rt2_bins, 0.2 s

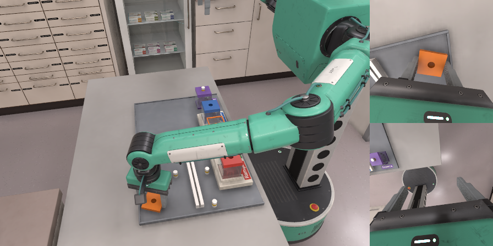R 416 -268 317, 0 0 -100, 0 -100 0, 110. L 733 425 24, 0 0 -100, 90 -43 0, 55. Base. Camera 709 896 716, -12 -74 -66, -98 19 -3

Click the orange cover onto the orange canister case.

0 128 128 128 128 128 128 0 128 127 134 128 128 128 153 128 128 128
